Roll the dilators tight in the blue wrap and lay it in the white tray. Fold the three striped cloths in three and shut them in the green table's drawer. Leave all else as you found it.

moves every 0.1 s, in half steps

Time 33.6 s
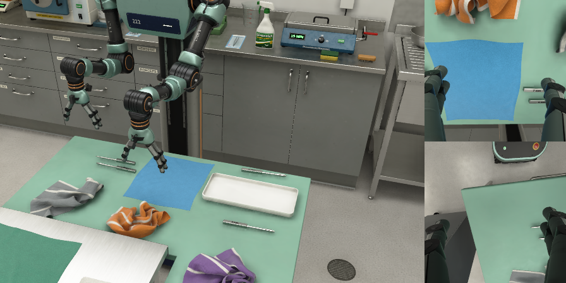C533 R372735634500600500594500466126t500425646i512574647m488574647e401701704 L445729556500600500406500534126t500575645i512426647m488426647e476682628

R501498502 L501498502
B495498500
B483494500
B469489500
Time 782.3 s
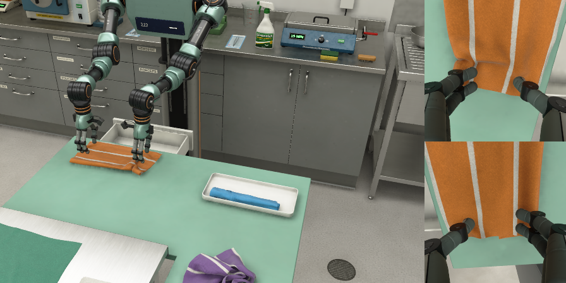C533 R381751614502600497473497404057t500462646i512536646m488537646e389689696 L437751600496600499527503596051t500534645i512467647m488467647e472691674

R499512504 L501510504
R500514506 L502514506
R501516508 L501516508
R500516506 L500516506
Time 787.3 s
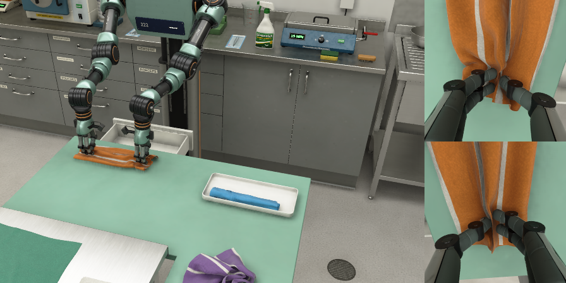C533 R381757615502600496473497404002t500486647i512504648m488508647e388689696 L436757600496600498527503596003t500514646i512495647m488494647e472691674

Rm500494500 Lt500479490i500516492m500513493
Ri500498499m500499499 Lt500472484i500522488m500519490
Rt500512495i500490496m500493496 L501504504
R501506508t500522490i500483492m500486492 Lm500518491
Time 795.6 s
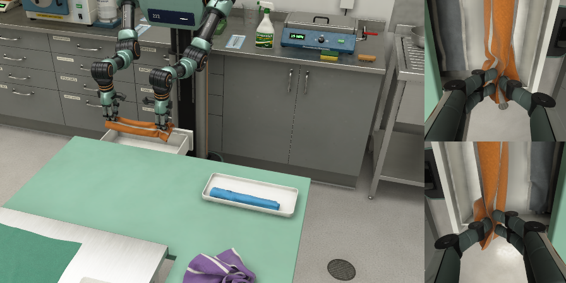C533 R396750666507599512473513405000t500488646i512504647m488505646e404700737 L452750650500599513527487595000t500512646i512496647m488495645e482700715

R512540536510500497500 L512538536511500496500
R511542534510500497500 L511540534510500497500
R508538531510500499500 L510540530510500497500
R507536527508500498500 L509536527508500498500
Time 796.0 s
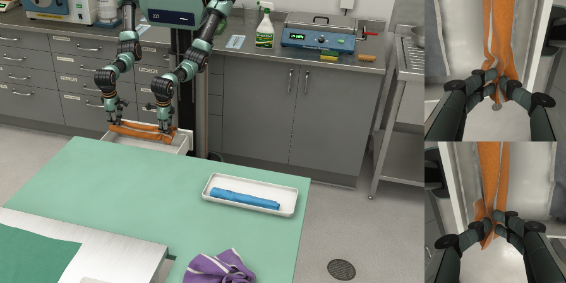C533 R398758672508598518473519406000t500488646i512503647m488505646e405703741 L454758656502598520527480594000t500512646i512496647m488495645e483703718

R507530521508500498500 L507530521506500498500
R504524518 L504524520506500498500
R502514512504500499500 L502514512
R501508510 L502508508
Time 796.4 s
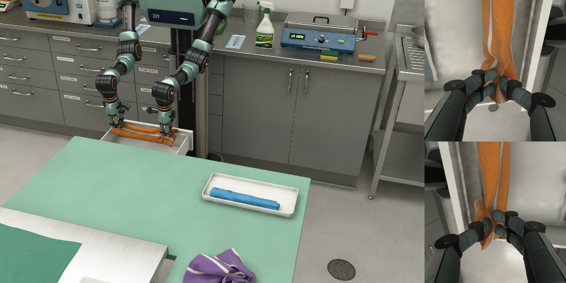C533 R399764676510597522474524407000t500488646i512503647m488505646e405704742 L455764660503597524527476593000t500512646i512496647m488495645e484704719

R501502504
hold
hold
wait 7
R501500502 L501502502
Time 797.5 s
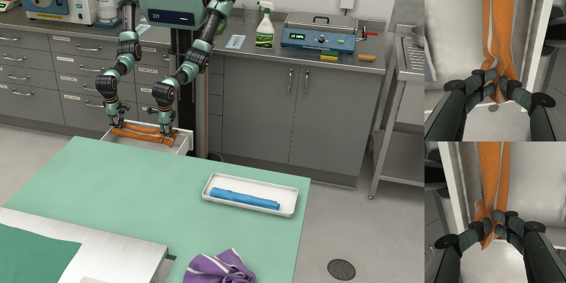C533 R399764676510597522474524407000t500488646i512503647m488505646e405704742 L455764660503597524527476593000t500512646i512496647m488495645e484705720

R501504502 L501504504502500499500
R501508504 L501510504
R501514504 L503514503
R503520503 L503520503
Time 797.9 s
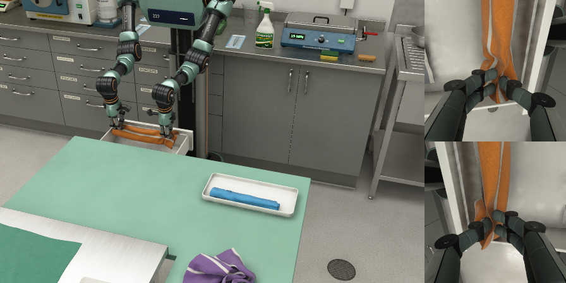C533 R399766676510597522474524407000t500488646i512503647m488505646e404704742 L455766660503597525526475593000t500512646i512496647m488495645e484704719

R503524503502502499500 L503524503
R503526501 L503526503502500499500
R503524501 L503526501
R504524501 L502524499
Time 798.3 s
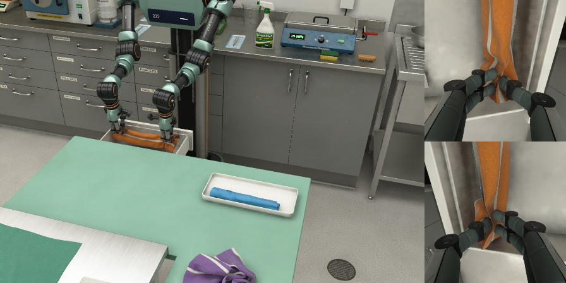C533 R400772676510597523473525407000t500487646i512503647m488505646e403704741 L455772660504597526526474593000t500512646i512496647m488495645e485704718

R504522499 L504522499
R498518488 L498518488
R493514479496500501500 L495516478498502501500
R492516475 L492516475496502501500
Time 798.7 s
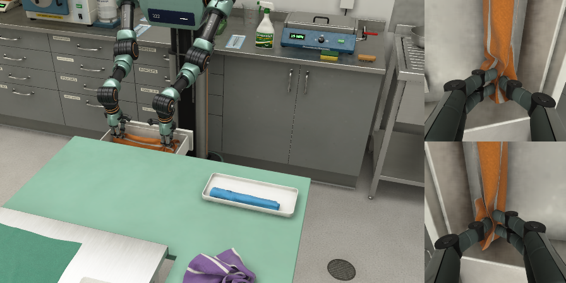C533 R399776673510597523473525407000t500488646i512503647m488505646e401700737 L455777657504597525527475593000t500512646i512496647m488495645e485700713

R493518479496500501500 L493518479496500501500
R494516481494500502500 L494518481494500502500
R495518483492500502500 L494516481492500502500
R495516483492500502500 L495516485492500502500
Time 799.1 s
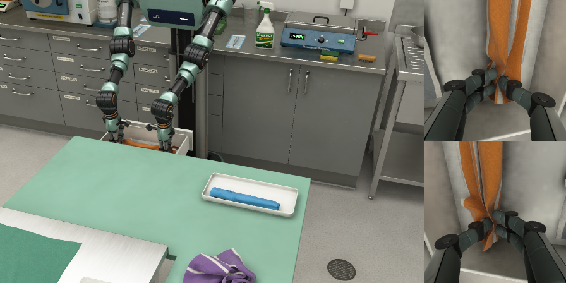C533 R398781668509598519473521406000t500488646i512503647m488505646e399694731 L453781652503598522527478594000t500512646i512496647m488495645e484694707

R495514485492500502500 L498514486492500502500
R494510489492500502500e485446461 L499510490494500502500
R496506495e487446464 L500506494494500502500e497468476
R498500501496500499500e493476483 L501500497e499488490
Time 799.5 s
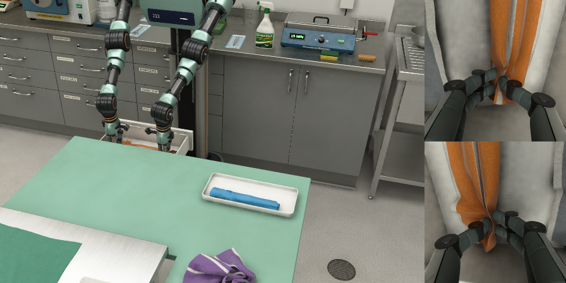C533 R397784665507599515472517405000t500488646i512503647m488505646e396684724 L453784649502598518528482594000t500512646i512496647m488495645e483686701

Re501508504 L504502505498500501500e501496496
R502496508
hold
R502496506
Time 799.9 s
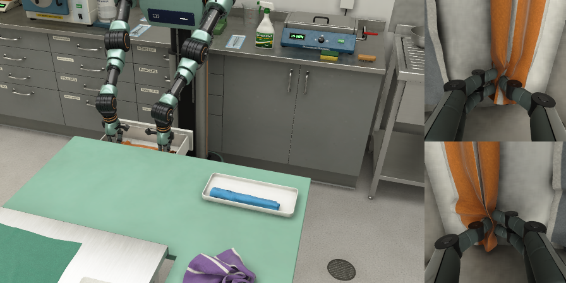C533 R397784665508599514472516405000t500488646i512503647m488505646e396685725 L453785649501599517528484595000t500512646i512496647m488495645e483685700

hold
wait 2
R502496506498500501500e504518511 L501496504498500501500
Re510536524 L501498502496500501500
R500496506494498502500 L498500501494500502500e503524516
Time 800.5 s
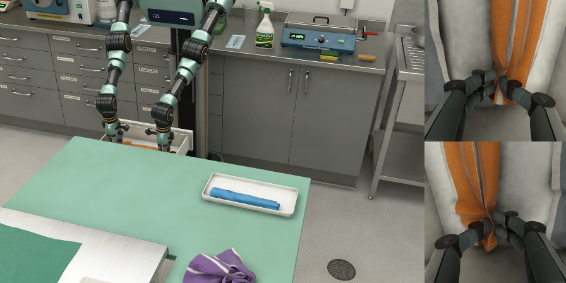C533 R397785664508599513472515405000t500488646i512503647m488505646e397688727 L452785648501599516528485595000t500512646i512496647m488495645e483686701

R499496503492498502500 L500498500492500502500e508552537
R499498503493500504500 L501496502490500503500e509552541
R499496496490500503500 L500496500490500503500e506536532
R498498492489500504500 L500496494490500501500e502520520
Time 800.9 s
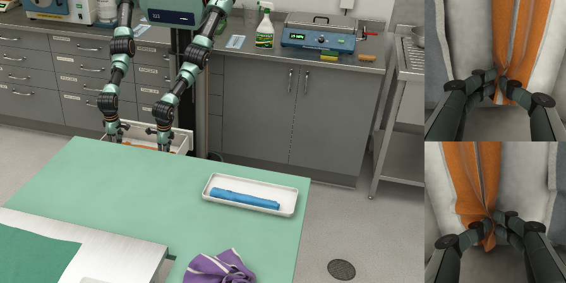C533 R397784664506599509473510404000t500488646i512503647m488505646e399696733 L452785647499599510528490596000t500512646i512496647m488495645e484696708

R496500493490500503500 L499498492490500501500
R494498489490500503500 L497498490489500504500
R496498489490500503500 L497500490490500503500
R497498490 L498498492494500502500
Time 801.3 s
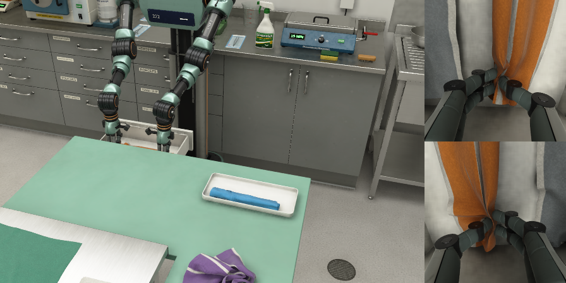C533 R396785661503600501473502404000t500488646i512504647m488505646e400699736 L451785645497600502528498596000t500512646i512496647m488495646e485699711

R498498494496500501500 L498498494496500501500
hold
hold
hold
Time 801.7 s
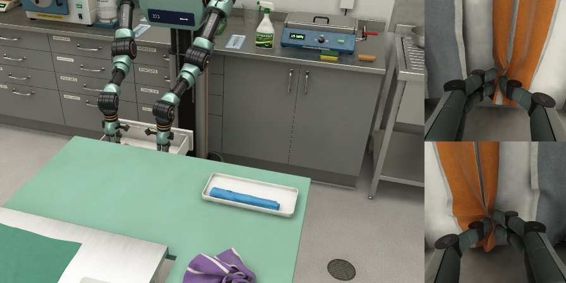C533 R395785660503600499473500404000t500488646i512504647m488505646e400699735 L451785643497600501528500596000t500512646i512496647m488495646e485699711

hold
Rt500523488i500483491m500484492 Lt500477488i500517491m500514493
Rt500505495i500502497m500502498 Lt500494495i500499497m500497498
Rt500485500i500523500m500520501 Lt500515499i500478500m500479501
Rt500477500i500529500m500523501 Lt500523500i500471500m500474501
Rt500475502i500528501m500525501 Lt500526501i500471500m500473501
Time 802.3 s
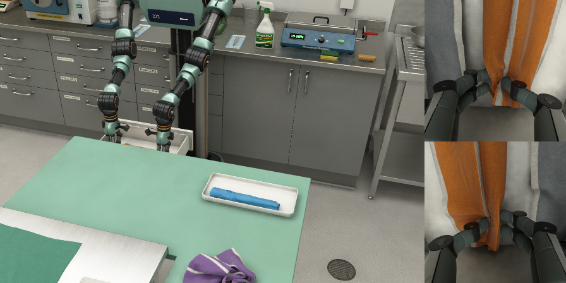C533 R395785660503600499473500404023t500478645i512519647m488518647e400699735 L451785643497600501528500596024t500522645i512481646m488480646e485699711

Rt500487500i500516500m500516500 Lt500514501i500484500m500485500
Ri500506500 Lt500505500i500494500
Lm500499500
hold
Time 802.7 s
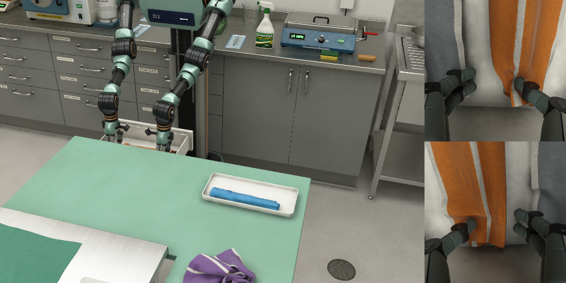C533 R395785660503600499473500404052t500465645i512534647m488534647e400699735 L451785643497600501528500596053t500535645i512465647m488466646e485699711

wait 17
R501494504 L501494504
R501490504 L501490504
R501486504 L501486504
R501482504 L501480504
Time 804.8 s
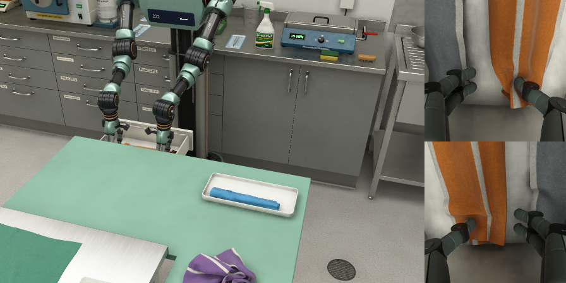C533 R395783660503600499473500404052t500465645i512534647m488534647e401700736 L451784643497600501528500596053t500535645i512465647m488466646e485700712

R501476504 L501474504
R501472502 L501470504
R501470502501500497500 L502470506502500499500
R501472504504500499500 L502472508504498499500
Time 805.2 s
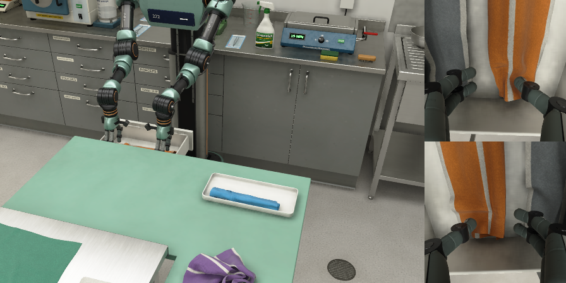C533 R396778660504600499473500404052t500465645i512534647m488534647e402701738 L451778644497600501528500596053t500535645i512465647m488466646e485702715

R502472506506500498500 L502470506504498499500
R502472508 L502472508504500499500
R503472510504500499500 L502474508504502499500
R504478511504500499500 L502478508504500499500
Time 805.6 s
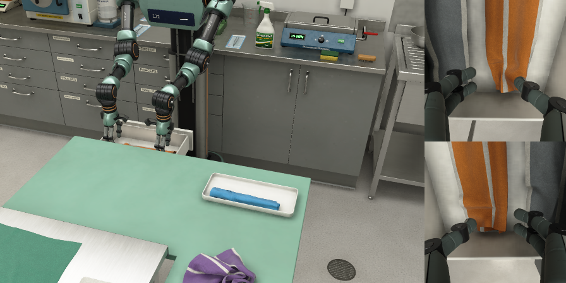C533 R396773661505600502473504404052t500465645i512534647m488534647e402701738 L452773645498600504527497596053t500535645i512465647m488466646e485702715

R502484506 L502482506
R501490504502500499500 L501488504502500499500
L501496504
hold
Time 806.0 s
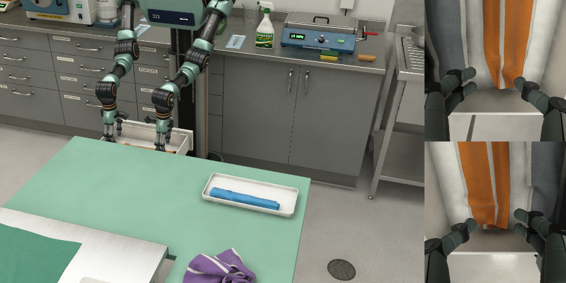C533 R396771662505600504473505404052t500465645i512534647m488534647e402701738 L452771646498600506527495596053t500535645i512465647m488466646e484702715

hold
hold
R499496504t500508501i500491500m500491500 L501498504t500492500i500508500m500508500
R501498508t500512501i500488500m500488500 L500498506502500499500t500488500i500512500m500512500
R502502512502500499500t500512500i500488500m500488500 L501500510504500499500t500488500i500512500m500512500
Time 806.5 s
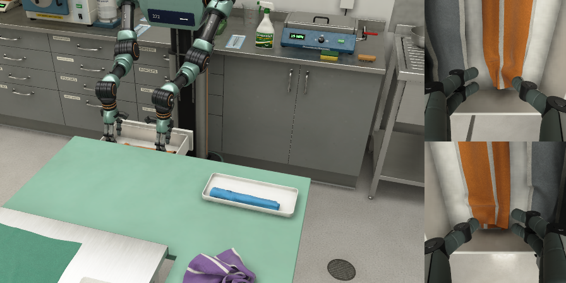C533 R396771662505600504473505404040t500471646i512528647m488528647e403702739 L452771646498600506527495596042t500530645i512471647m488471646e484702715

R504502513506500498500t500513500i500487500m500488500 L500502515504500499500t500488500i500512500m500511500
R505504517506500498500t500513500i500487500m500488500 L502504520506500498500t500488500i500512500m500511500
R505506522508500499500t500504499i500497499m500497499 L501506523508500498500t500492500i500508500
R507508527508500499500t500512496i500491497m500490497 L502508525508500498500t500494498i500505498m500505499
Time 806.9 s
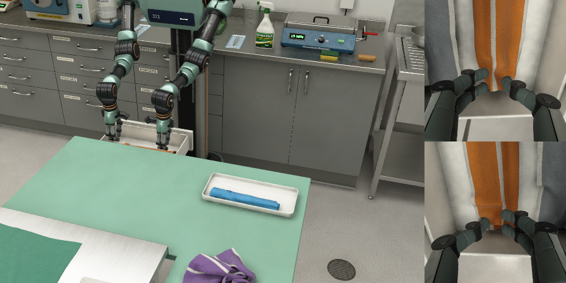C533 R397772666506599509473510404013t500484646i512515647m488516647e403702739 L452772650500599510527490596015t500516645i512484647m488484646e484702716

R506508525508500498500t500502500i500498500m500498500 L502508527508500499500t500498500i500503500m500502500
R506512525510500497500t500510497i500492498m500492498 L502510527510500499500t500495499i500504499m500504499
R503512524510500497500t500499502i500500501m500500501 L504512526510500497500t500487494i500511496m500510496
R505512523508500498500t500504499i500497499m500497499 L504512526510500497500t500499500i500501500m500501500
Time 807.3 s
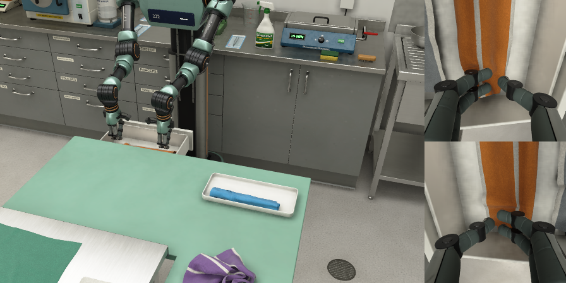C533 R398775670507599514473516405002t500491644i512510645m488511645e403703740 L452774654501599516527484595008t500512644i512488646m488487646e484703717

R505512523508500498500t500510495i500492497m500492497 L505514528508500498500t500493497i500506498m500506498
R506514525508500498500t500501500i500499500m500500501 L505514528508500498500t500506504i500497503m500497503
R503516522508500498500t500495502i500502502 L506516525508500498500t500499500i500501500m500501500
R504518520508500498500 L504518520508500498500t500506503i500496502m500496502
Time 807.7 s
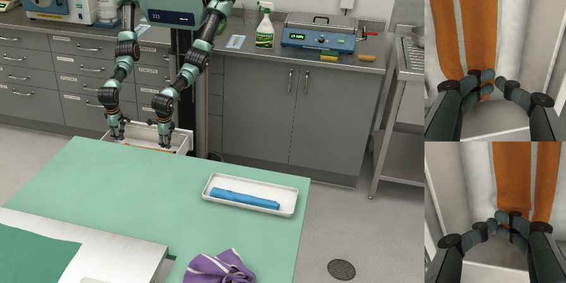C533 R399778675509598520473522406000t500495642i512507645m488508645e402704741 L453778660503597522527478594000t500508643i512492645m488491645e484704718

R502518512506500498500t500495502 L504518513506500498500i500498501m500498501
R501520510504500499500 L503518510
R501520508i500501500 L502518508t500501501
R502516506 L502516506500500500500
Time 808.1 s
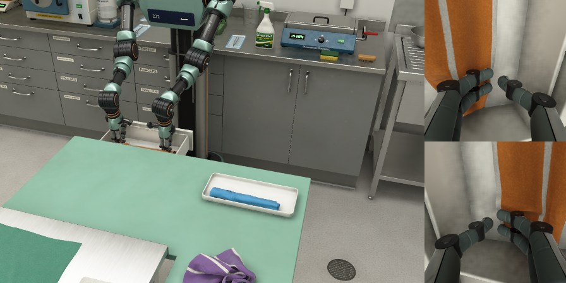C533 R399783677510597524474526407004t500488645i512510647m488510646e401702739 L454782662504597526526474593006t500512645i512489647m488489647e484703717

R501512504 L503512503
R501508502 L503508501
R501506502 L501504502
hold
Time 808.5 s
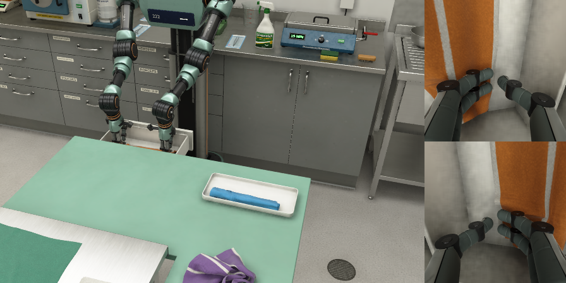C533 R400786677510597524474526407005t500488645i512511647m488510646e401701738 L454785662504596526526474593006t500512646i512489647m488489647e484702715

hold
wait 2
L501498502
hold
L501500502
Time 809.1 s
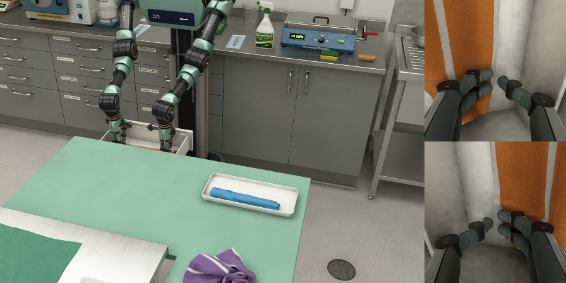C533 R400786677510597524474526407005t500488645i512511647m488510646e401701738 L454785662504597526526474593006t500512646i512489647m488489647e484702715

R501500504
L501500504
hold
L501500504
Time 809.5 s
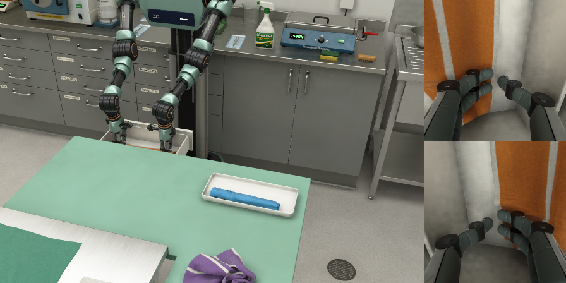C533 R400786677510597524474526407005t500488645i512511647m488510646e401701738 L454786662504597526526474593006t500512646i512489647m488489647e484702715

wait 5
L501500504
R501500502
hold
Lm500500501
hold
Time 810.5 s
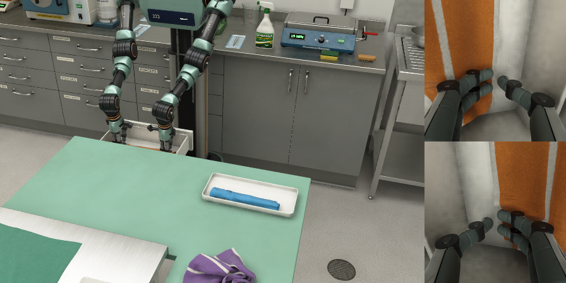C533 R400786677510597524474526407004t500488645i512511646m488510646e400701738 L454786663504597526526474593006t500512646i512489647m488490646e484702715

Rm500502501 Lm500499501
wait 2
Lm500498501
L500500500m500497501
R499500498498500501500m500503501 L501500497498500501500
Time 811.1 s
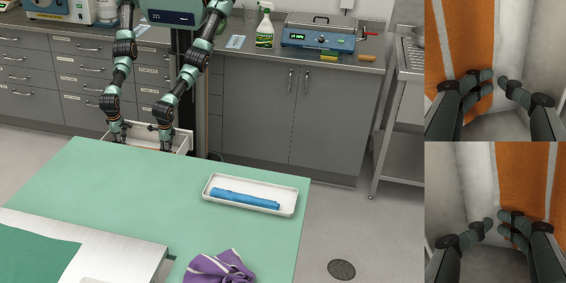C533 R400786677510597524474526407005t500488645i512511646m488510646e400701738 L454786663504597526526474593005t500512646i512489647m488491646e484701715

R498500494496500501500 L499500492496500501500
R497500490494500502500 L498500488494500502500m500496501
R496500487492500502500 L497500484492500502500
R495500483492500502500m500504502 L495502483492500502500
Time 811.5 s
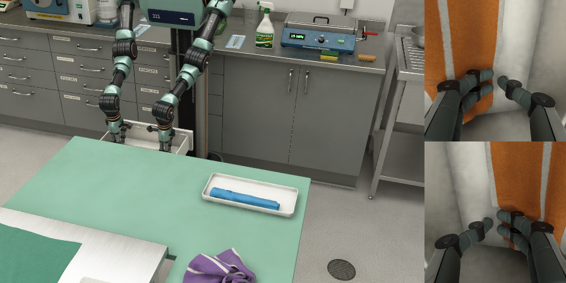C533 R399786674509598519473521406004t500488645i512510646m488509646e400701737 L453786659503598522527479594005t500512646i512490646m488491646e484701714

R494500481492500502500 L495502483492500502500m500495502
R494502481492502502500i500502501m500505502 L496502480490500503500
R495502483490502503500m500505502 L496502480490500503500i500498501
R493500483490500503500 L496502482492500502500m500494503
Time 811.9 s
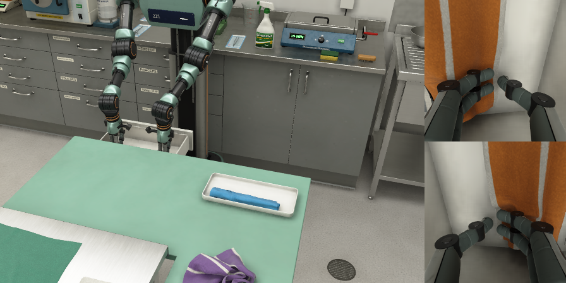C533 R398787670507599514472516405004t500488645i512510646m488509646e400699736 L452787655501599516527484595004t500512646i512490646m488491646e484700713

R495500485492500502500m500506503 L497502484492500502500
R496502487494500502500 L498502486492500502500i500497501m500493503
R498500492496500501500i500502501m500506503 L497502490
R497500497 L499502496m500492503
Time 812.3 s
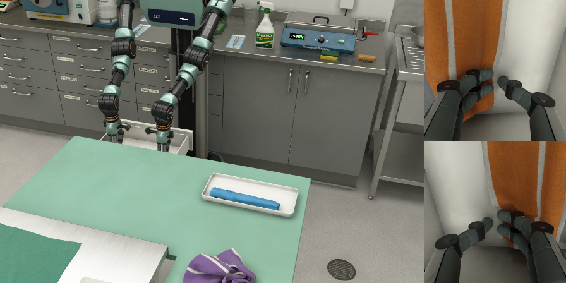C533 R397786667506599510472511405005t500488645i512511647m488510647e400698735 L451787652500599512527489596005t500512646i512489647m488491646e484699711

Rm500507502
Lm500492503
hold
Lm500492503
Lm500491503
R501498504i500501500 L501498504
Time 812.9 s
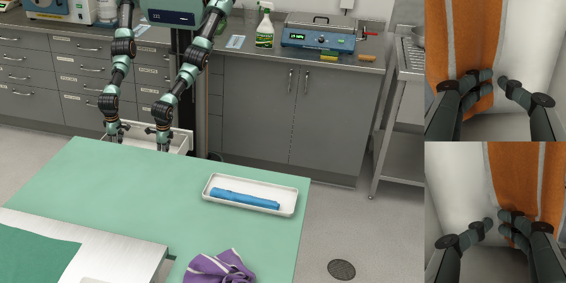C533 R397786667506599510472511405006t500488645i512511647m488511647e399698735 L451787652500599511527489596006t500512646i512489647m488490646e484698711

R501490504 L501492504
R501476504 L501478504498500501500
R501462504497498499500i500499499m500501500 L501462504i500501500
R502444506m500496499 L501444504m500503499
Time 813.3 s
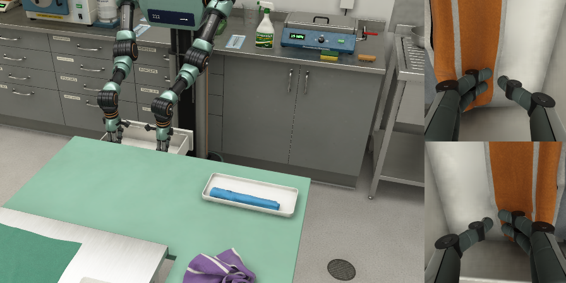C533 R397781667506599509473510404008t500488645i512511647m488516648e401702738 L451781652499599511527490596010t500512646i512488647m488482649e484702715

R501432504 L501430502m500506498
R499426496502500499500m500496499 L499424496502500499500m500507498
R496428489506500498500 L496426489506502498500
R495426483 L495426483
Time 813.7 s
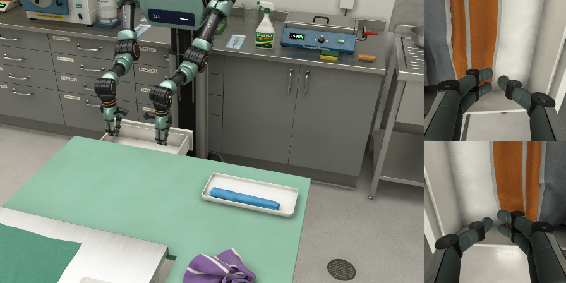C533 R396766666507599511473512405006t500488645i512511646m488512647e403702739 L451766650500599513528488595007t500512646i512489647m488488647e483702716

R496426482 L495428483
R498426486 L496428487
R496422487498500501500 L496422489498498501500
R496432489 L497432490
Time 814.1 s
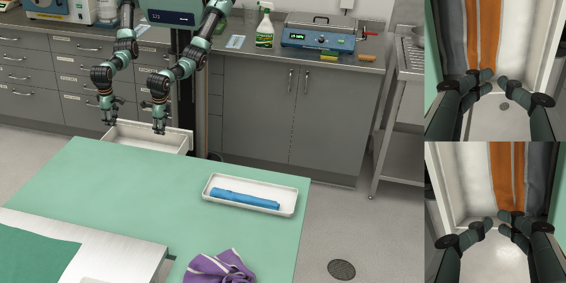C533 R395750662507599510473512404005t500488645i512511646m488512647e402699735 L449750646500599512527489596006t500512646i512489647m488489647e481699713

R498448492498500501500 L498448492498500501500
R498462492 L499462492
R499474496498500501500 L501474496498500501500
R500486500 L500486500498500501500
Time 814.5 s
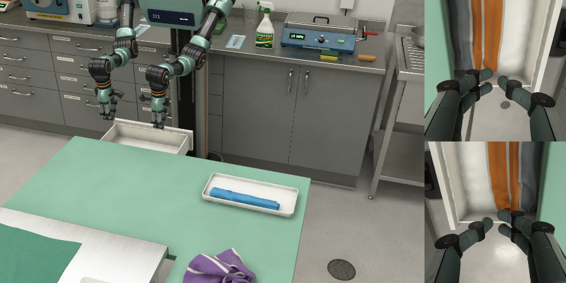C533 R395744660507599509473511404005t500488645i512511646m488512647e402697733 L449744645499599511527490596006t500512646i512489647m488489647e480697711

L501494502
hold
hold
R496498501501502502500t500498500i500502500m500501499 L501498502501500502500t500501500i500499500m500499500
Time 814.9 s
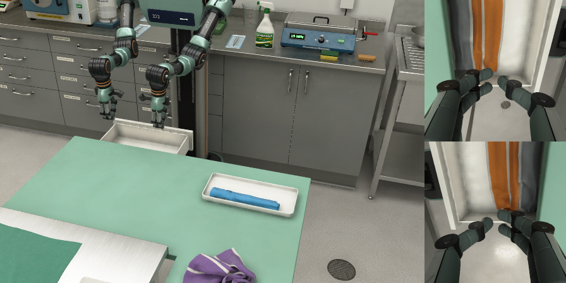C533 R395743660507599509473510404005t500488645i512511646m488511647e402697733 L449743645499599511527490596006t500512646i512489647m488489647e480697711

R494496502499506503500t500489500i500510500m500510499 L501498504499498504500t500510500i500491500m500491500
R489494504498510501500t500484500i500515501m500515500 L503498503498494507500t500518500i500483500m500482500
R482494504498514501500t500487500 L504498505499492509500t500521500i500479500m500479500
R476492503501520502500 L504496507498490513500
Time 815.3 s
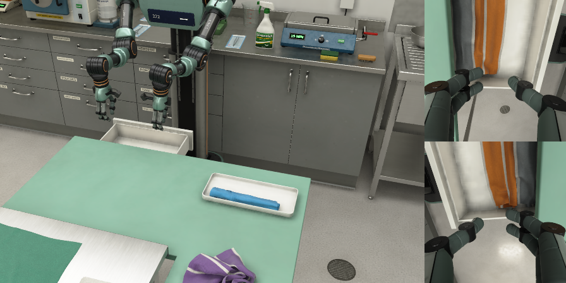C533 R392742660506600508465509407033t500474645i512524647m488524647e401697734 L449743645493599510524492597041t500530646i512472647m488472647e482698712

R470492503499526503500i500504500 L504494507497488518500
R466490505499530503500 L507494508498488520500
R462490506499532504500 L508492506498486521500
R461488504499534504500 L508492506497484522500
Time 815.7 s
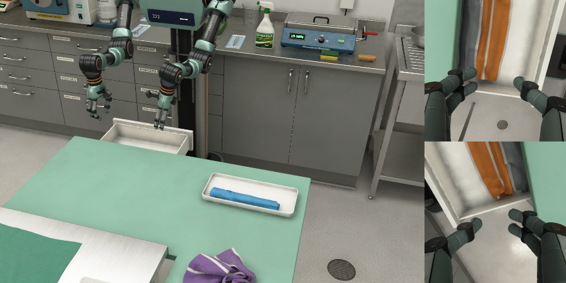C533 R384741661505600506445508417036t500473645i512526647m488526647e397697734 L450742646478597506515497599052t500535646i512466647m488466647e487703715

R459488505499534503500 L510492505497484522500
R460488506499534503500 L510490505497486522500
R460488506499532503500 L509488503497486522500
R460488506499532504500 L509488503498484521500
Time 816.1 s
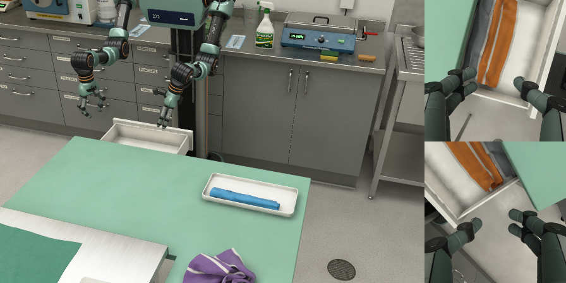C533 R375739661505600504426506433036t500473645i512527647m488526647e391698735 L452740646462593500504501600052t500535646i512466647m488466647e495708719

R460488506499532504500 L509488501498484521500
R458488507499534504500 L513486500497484522500
R458488507499534503500 L513486500497486522500
R458488507499534503500 L514482498497486522500
